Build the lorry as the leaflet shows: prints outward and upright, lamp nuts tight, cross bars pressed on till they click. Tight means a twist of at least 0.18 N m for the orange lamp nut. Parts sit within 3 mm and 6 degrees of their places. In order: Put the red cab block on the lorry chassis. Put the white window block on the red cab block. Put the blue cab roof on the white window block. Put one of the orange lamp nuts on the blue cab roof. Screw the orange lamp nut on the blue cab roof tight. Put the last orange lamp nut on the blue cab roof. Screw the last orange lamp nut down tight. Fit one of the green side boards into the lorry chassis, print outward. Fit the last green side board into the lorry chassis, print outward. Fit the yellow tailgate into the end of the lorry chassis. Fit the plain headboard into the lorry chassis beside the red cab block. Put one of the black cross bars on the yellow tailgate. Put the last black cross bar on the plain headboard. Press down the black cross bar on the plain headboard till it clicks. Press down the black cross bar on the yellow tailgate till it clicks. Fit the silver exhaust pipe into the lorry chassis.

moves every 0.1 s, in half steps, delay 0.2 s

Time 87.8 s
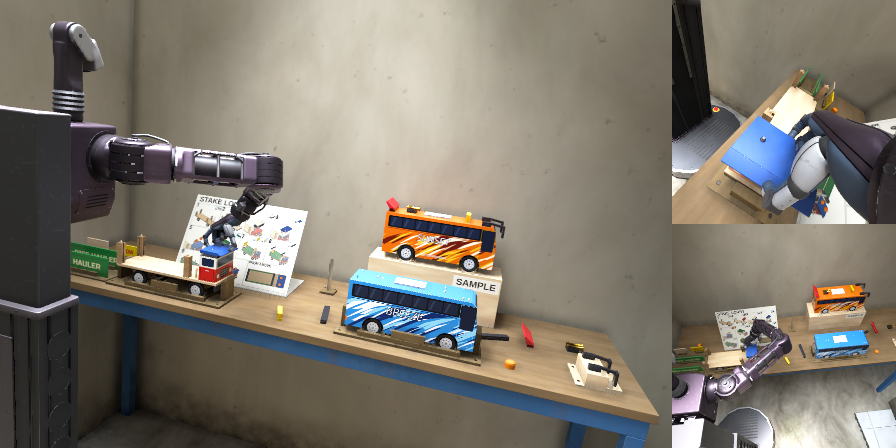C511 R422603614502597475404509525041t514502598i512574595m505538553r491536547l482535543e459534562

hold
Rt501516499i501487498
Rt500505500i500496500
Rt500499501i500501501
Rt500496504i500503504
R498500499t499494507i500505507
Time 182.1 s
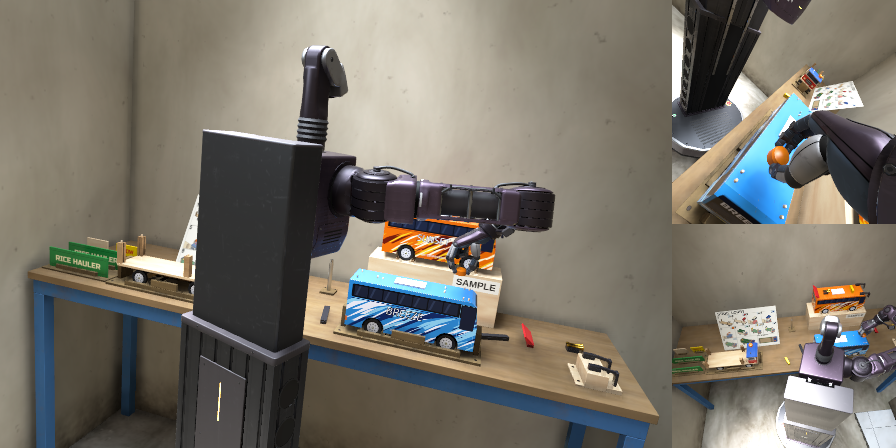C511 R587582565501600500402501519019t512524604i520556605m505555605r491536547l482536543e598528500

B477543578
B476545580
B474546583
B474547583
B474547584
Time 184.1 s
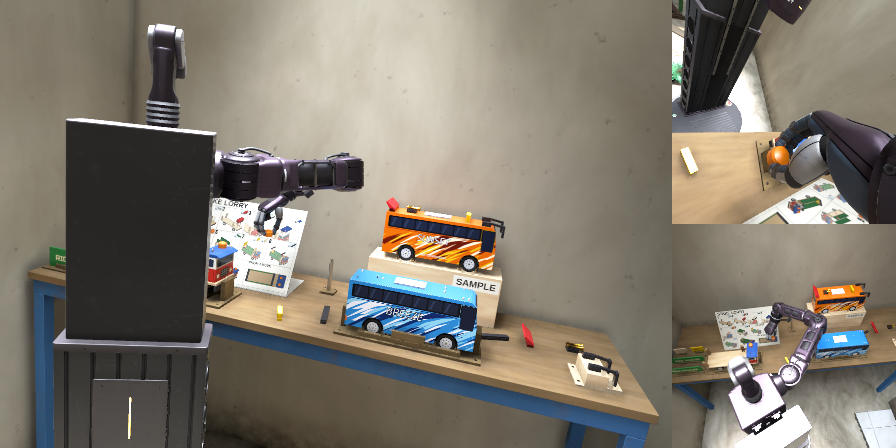C511 R459582610500600500414500449019t512524604i520556605m505555605r491536547l482536543e510529568

hold
hold
R484500495500492500500
R464500489500484500500e483488518
R433504482500470500500e459472540
R407510477500458500500e440472554
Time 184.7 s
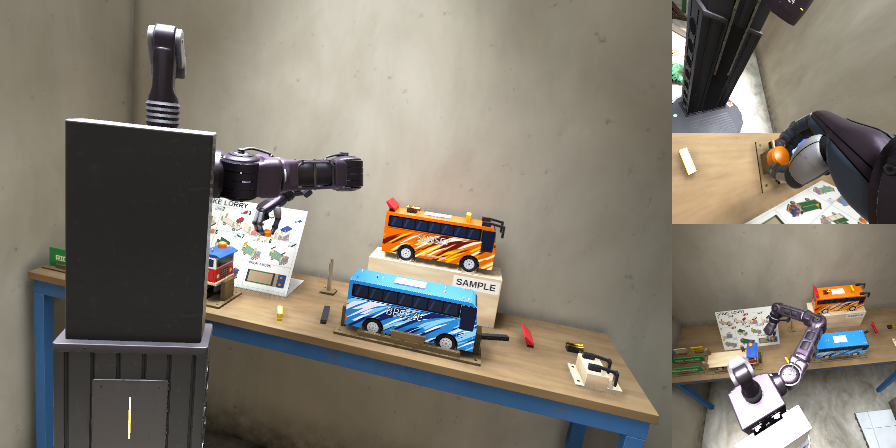C511 R456582609500600500417500445019t512524604i520556605m505555605r491536547l482536543e509528570

R387516476500446500500e413478570
R380518478500442500500e397486573
R388518491500440500500e387490567
R403516501500440500500e380496558
R428522510500448500500e388494543
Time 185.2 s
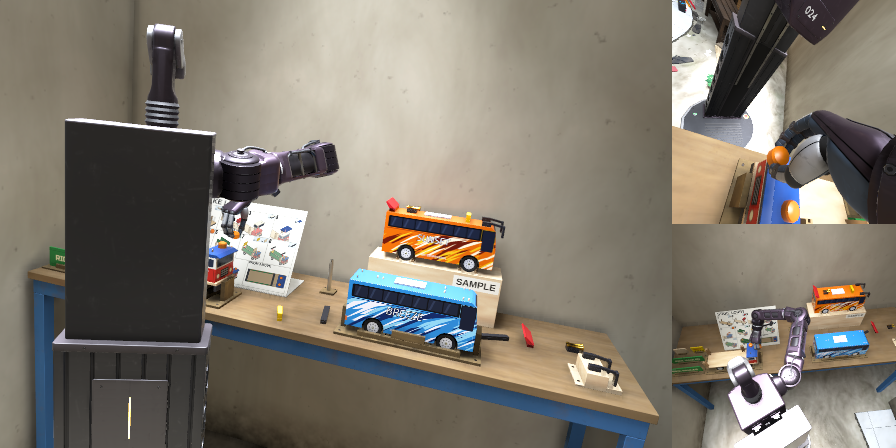C511 R430586605500600500449501414019t512524604i520556605m505555605r491536547l482536543e487522586

R451526513500462500500e411490525
R476526511502478501500t502514496e445496514
R491524503e477506506
R499516497e496508502
hold
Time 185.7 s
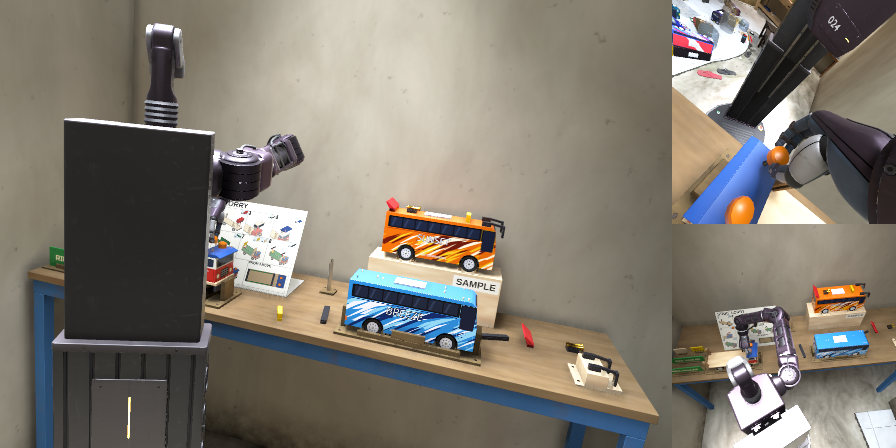C511 R419593607500600500477500403019t513524604i520556605m505555605r491536547l482536543e467522593

hold
hold
hold
R498504499500502500500
R497508498
R497512498
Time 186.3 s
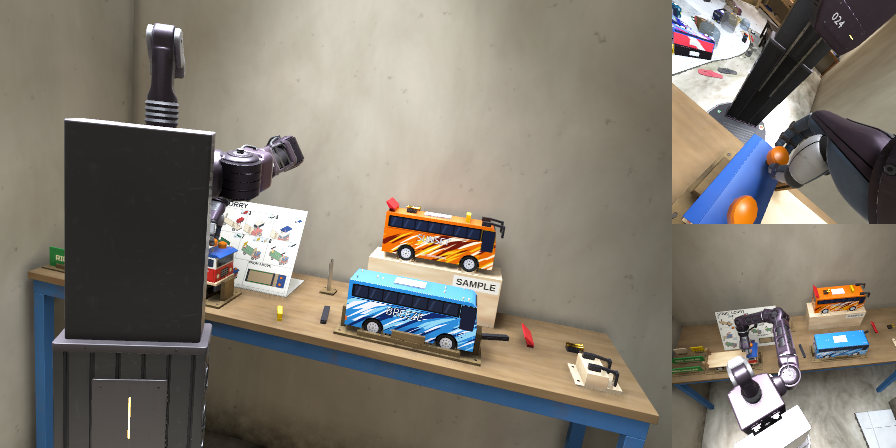C511 R419594607500600501476501403019t513524604i520556605m505555605r491536547l482536543e468523593

R497510498
R497510498
R498510499
R499510497
R499512497
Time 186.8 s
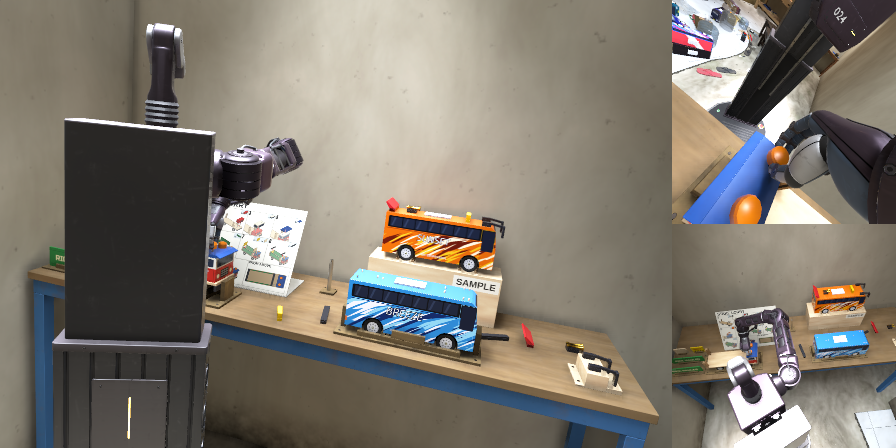C511 R418596607500600500476500403019t513524604i520556605m505555605r491536547l482536543e467524593

hold
R498508499t500515496m500493498
hold
hold
hold
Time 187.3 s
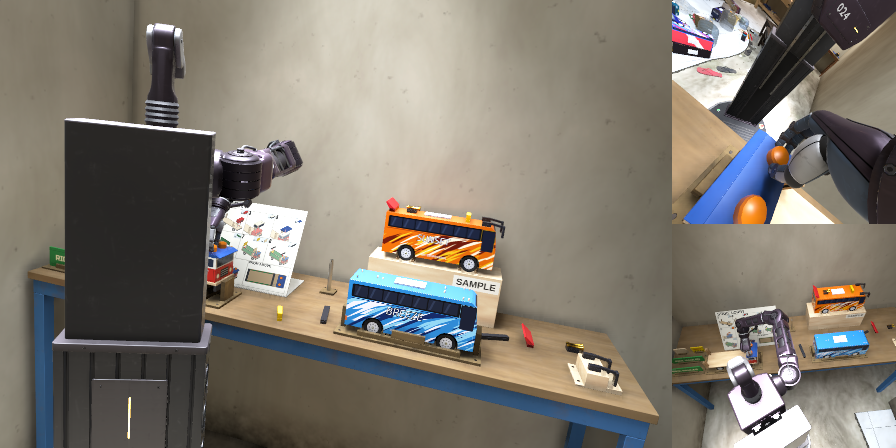C511 R418598607500600500476500403019t513524604i520556605m505555605r491536547l482536543e467526593

R498498499500520500500
R498498499500542500500t499512496i499493498m499494497e532494492
R499500497502568501500t500511497m499494498e558500485
R499500497501586498500i500494499e581512475
R501498498501596498500t503510498i500495499
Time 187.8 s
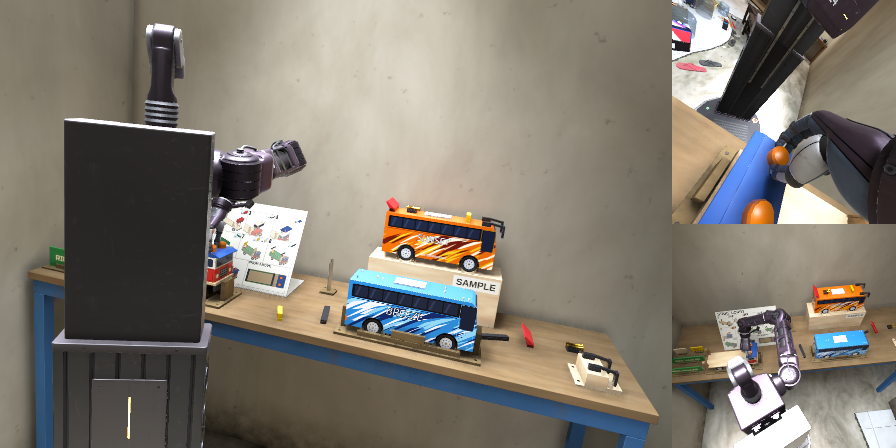C511 R418598607500600501445501417019t510524604i520556605m504555605r491536547l482536543e473525592

R501498498500598500500m500495499e584504464
R498500499502600501500
R498500499500598500500t502509497
R498500499500588500500e531464478
R497500498500578500500
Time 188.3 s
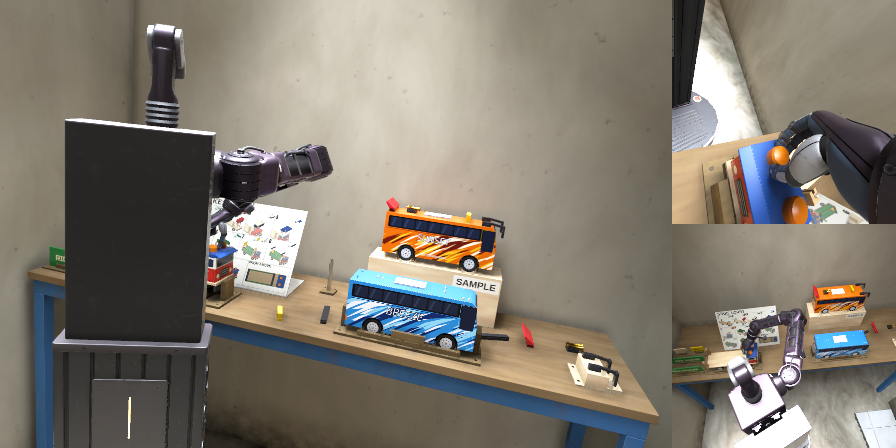C511 R419598607501600500401501486019t512524604i521556605m504555605r491536547l482536543e491524584

R498500499500568500500e472418498
R498498499500554500500e463424502
R497498498500540500500
R498500496500534500500e512510496
R499500497500532500500
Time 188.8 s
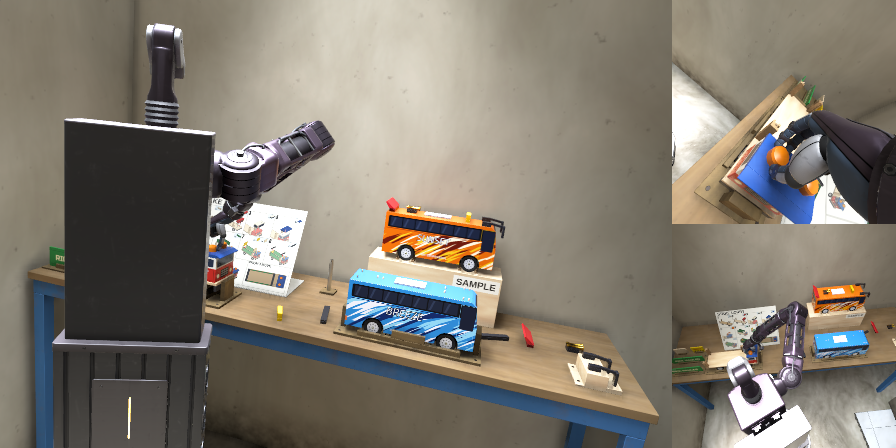C511 R419598607501600500405501531019t512523604i521555605m504555605r491536547l482536543e487510583

R498498499500534500500
R498500499500540500500
R498500499501560498500e525560495
R498500499501584498500t504510498
R498498499500598500500e482544517
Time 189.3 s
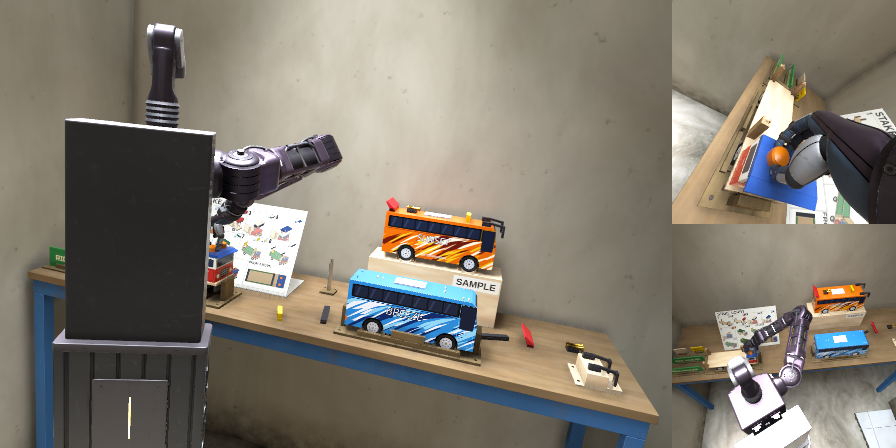C511 R419598607502600500426501567019t511523604i521555605m504555605r491536547l482536543e495521581

R498498499502602501500
R497500498501600498500e434514538
R495500497500598500500e405480543
R495500497498598499500e374426542
R497498498499600497500e356402530
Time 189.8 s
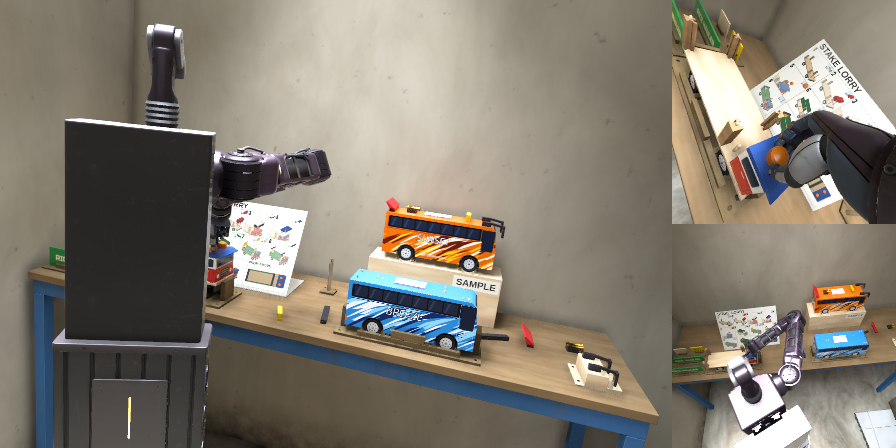C511 R419598607499600499502501600019t513524604i521556605m504555605r491536547l482536543e483527588

R499498497501602496500e359414515
R501498498501602496500e373434500
R501500498499600497500e393448492
R500498500500596500500t501506499i499496499m501497499e408464487
R498498499500580500500t500502500i500499500m500499500e434476488
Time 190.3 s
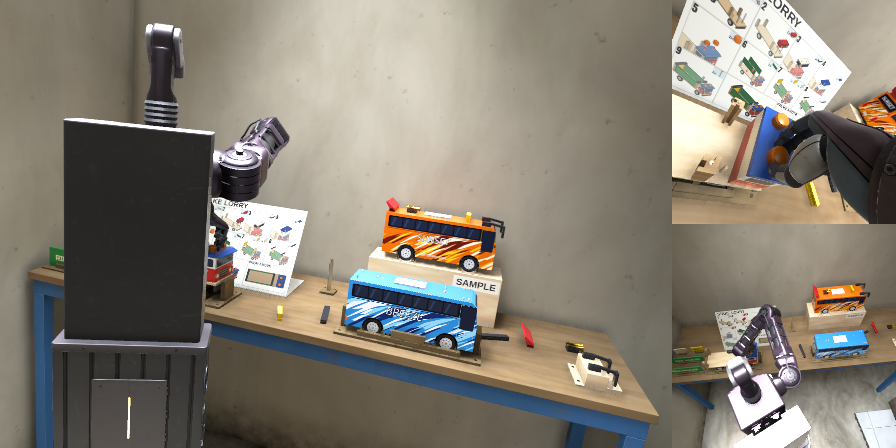C511 R418598606500600499577501564019t513524604i521556605m504555605r491536547l482536543e451509592

R498498499500558500500t500499500i500502500m500501500
R498498499498532499500t501497500i500504500m499504500e481498497
R498498499500508500500t501497500i500504500m500504500
R498498499500480500500i500502500m500503500
R499500497500452500500t500498500m500503500r500500501l500500501
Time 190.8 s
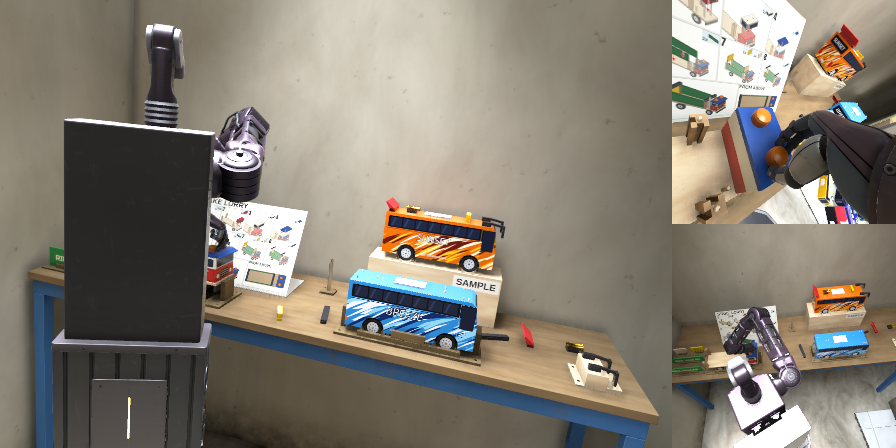C511 R418598607499600499594501535026t513520604i521560605m504558606r491536547l482536543e442506590

R501500498500424500500i499500500m500502500r500498503l500498502e527488499
R501500498500404500500i499501500m501501500r500497504l501498505e553496504
R499500497500396500500r500499504l500499503e573506505
R499500497500392500500r500500503l501498503e587508502
R498500499499392502500r500500502l501499502e614526498
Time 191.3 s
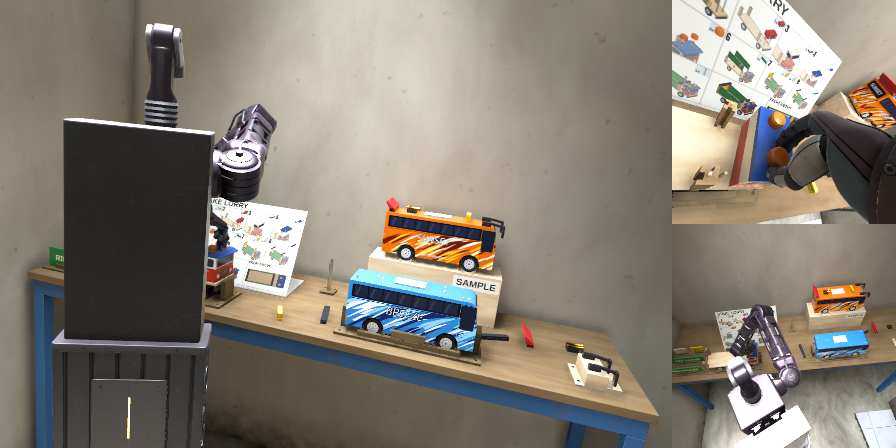C511 R419598607501600499545501589029t513519604i520560605m505560606r491534552l482534547e451505591

R497498498499394502500r500500502l501499502e640548491
R498500499501394503500e653566479
R500500500501392503500r500500502l500500501e646566464
R500500500502392501500l500500501e618554458
R498500499502394501500e583536461
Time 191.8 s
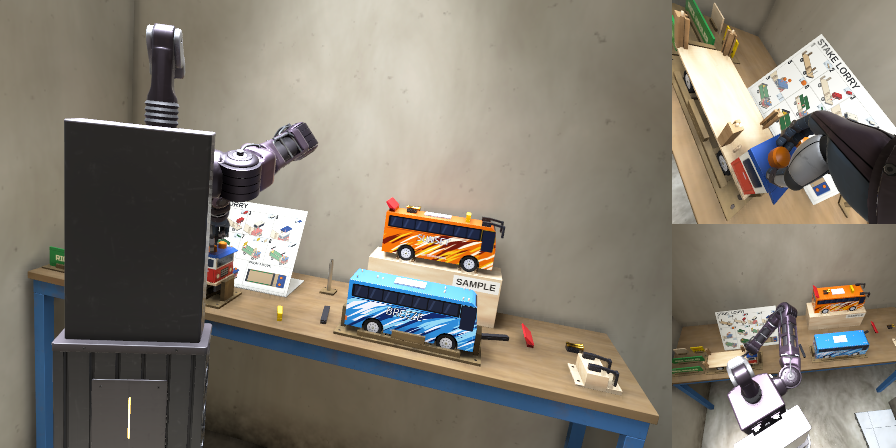C511 R419598607501600499455502589029t513519604i520561605m505560606r491534554l482532549e483516587

R497500498499402502500r500500501e540504476
R495500497498408503500
R497498501499426502500e450426510
R498496506502450501500e461448508
R497496505502466501500
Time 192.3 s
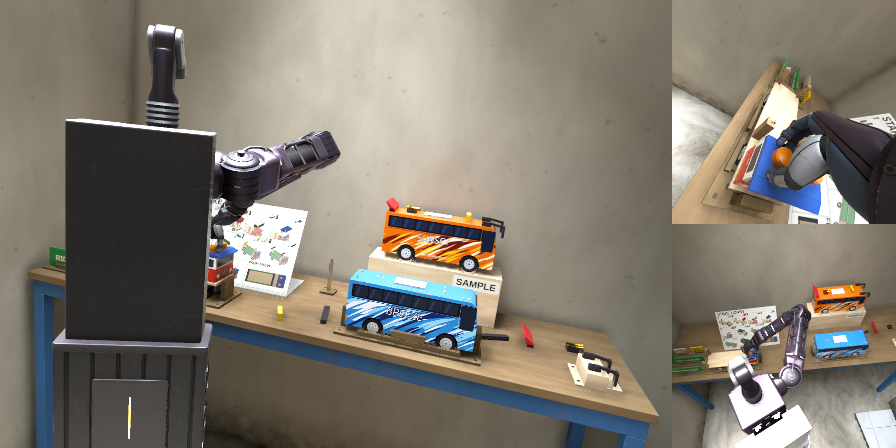C511 R419598606501600499406502533029t513519604i520561605m505560606r492534555l482532550e489512583

R498498499502468501500
R501500496500468500500
R499500497500468500500
R497500498500466500500
R497500498500446500500
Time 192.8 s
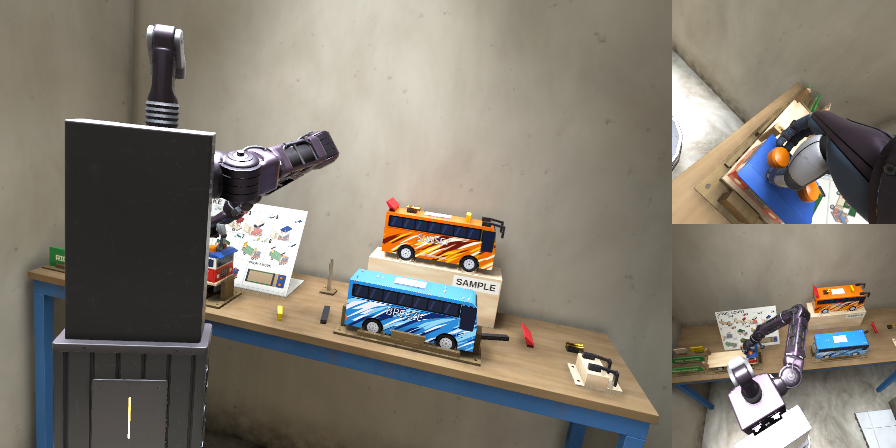C511 R419598607501600500400501507029t513519604i520561605m505560606r492534555l482532550e492519582

R499500497500420500500e486554515
R501498498500398500500
R498498499501392503500e439532534
R498500499499390502500
R498500499500392500500t500502500i500499500m500497500e416504536
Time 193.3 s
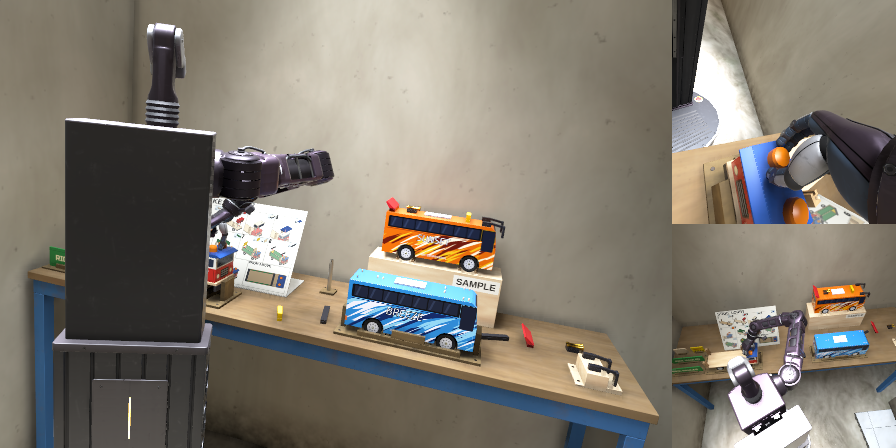C511 R419598607500600500423500436029t513519604i520561605m505560606r492534555l482532550e487531587

R499500497500408500500t500505500i500496500m500494500
R498498499503428499500
R501500498501456498500t500504500i500496500
Rt500501499i499500500
R499498497501496498500t500505499i499499500m500497499r500500499
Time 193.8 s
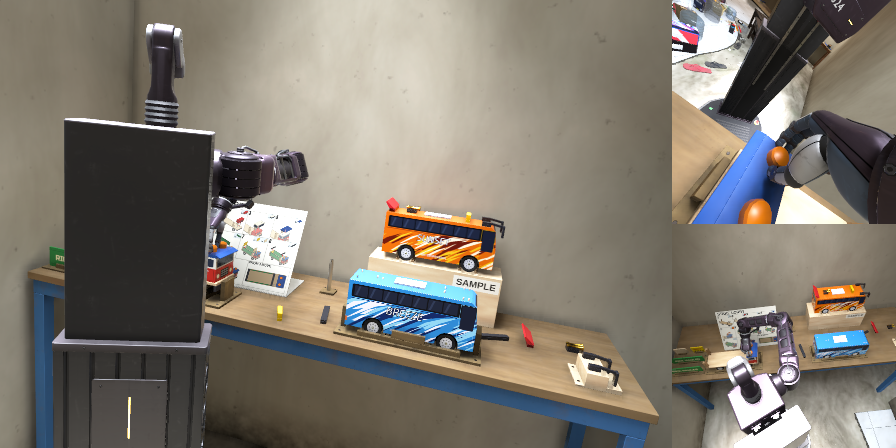C511 R419598607499600500475500403022t513522605i520557605m505556606r492534556l482532550e471531593

Rt500508498i499497499m500495498r500500497l501500498
hold
R499500497500506500500t500509498i500496499m500494498
R499498497500522500500r500500498l501500498
R499498497500544500500r500500498
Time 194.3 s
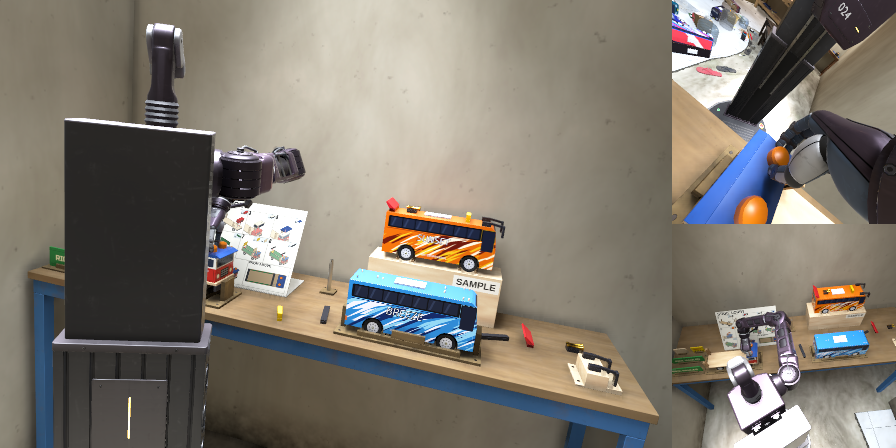C511 R419598607500600500473500404020t513523604i520556605m505555605r492534553l483532548e470530593

R499498497500570500500t501508498i500498500r500500498l500500498
R499500497500590500500t502508498r500500498l500500498
R499500497501598498500t503510498i499497500r500500498
R498498496501598498500t503511497i499496499m500493497r500500498l500501498
R498500496500598500500r500501498e553460470
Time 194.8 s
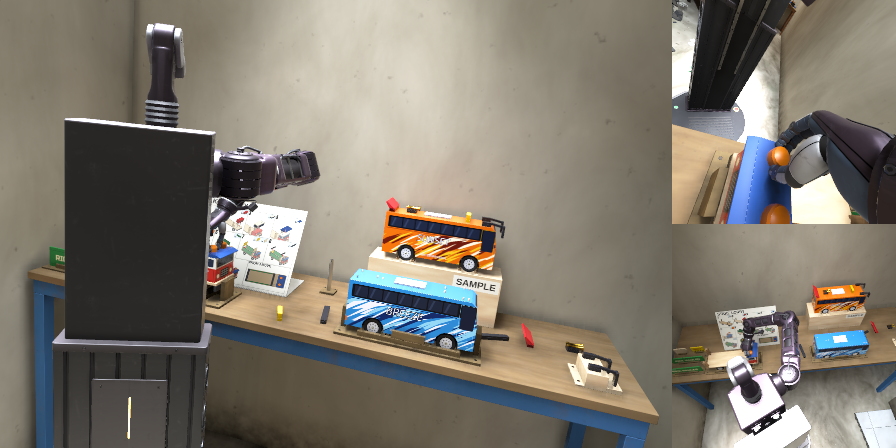C511 R419598607501600501418501442020t512523604i520556605m505555606r492534550l483533545e484530588

R499500497500596500500e542454473
R499500497500586500500t502512497l500501499
R498500496502572501500r500501499
R498500496503564499500e468418501
R499500494501552498500e465426503
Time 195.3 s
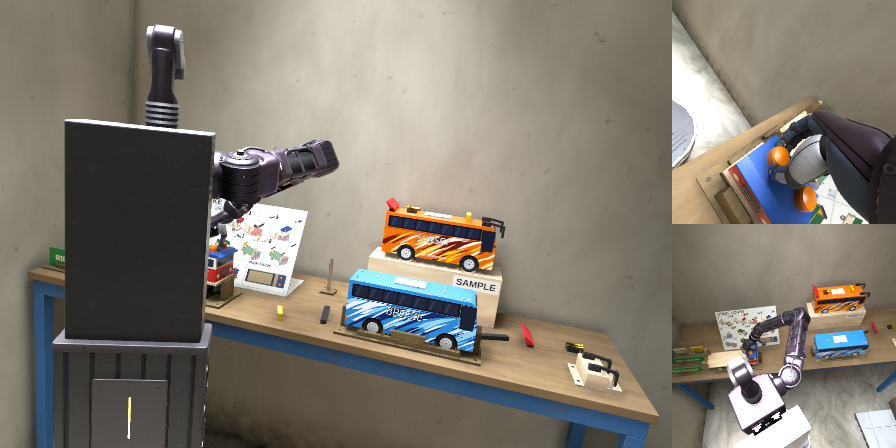C511 R419598607501600500400501507019t512523604i520556605m506555605r492535548l482534543e492519583

R497498493497540501500
R497500493497534501500e523524494
R499500497500536500500t504511497r499501499l500501500
R498500499501536498500
R498500499501550498500e535568490
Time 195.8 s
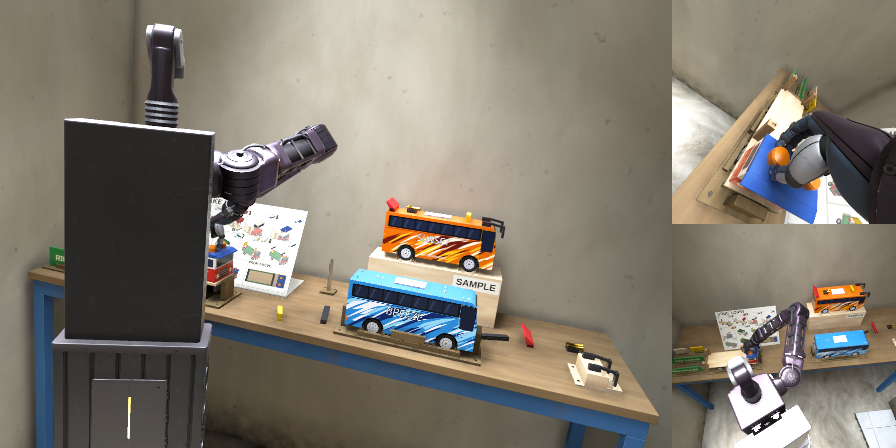C511 R419598606501600500411501545020t512523604i520556605m506555605r491536547l482535543e492515582

R497500498501572498500
R498500499500592500500
R498500499500600500500e471542522
R498500499501602498500e441520535
R497500498501602498500e418486544
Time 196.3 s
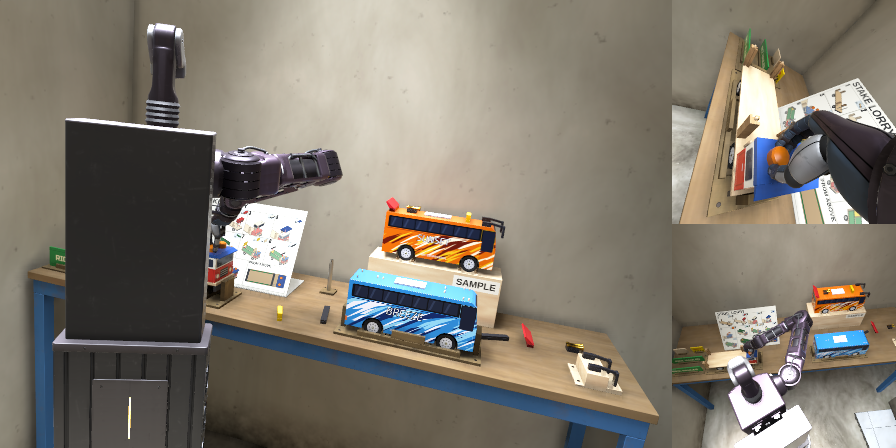C511 R419598607500600499451501587020t513523604i520556605m506555605r491536547l482535543e493530583

R495500497499600497500e385446547
R497500498499600497500e362410538
R501498498499600497500e359408522
R503498499502602497500e373426507
R503498499501602496500e390454499
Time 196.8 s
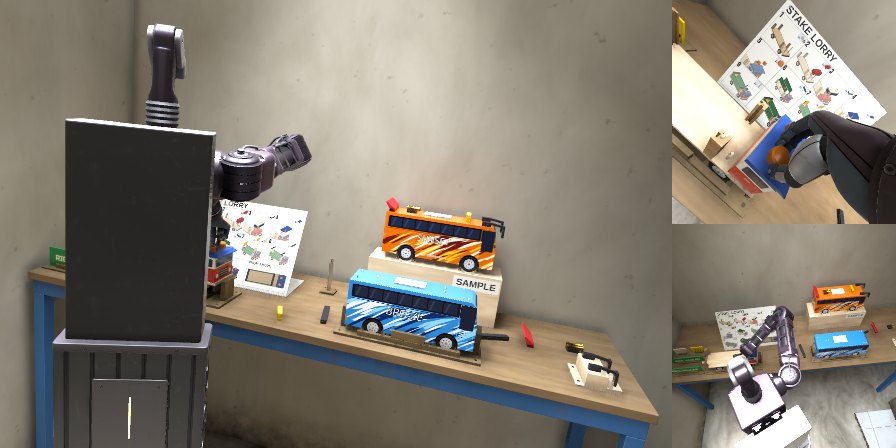C511 R418598607499600499533502594019t514523604i520556605m506555605r491536547l482535543e466516592

R500498500499602497500e414474496
R500498500499592497500t500506499i500498499m500497499e434486495
R500498500499572497500t500501500i500501500m500501500e457494496
R498498499498548499500t501498500i500503500m500502500e472494496
R498498499498524499500t502497500i500505501m500504500
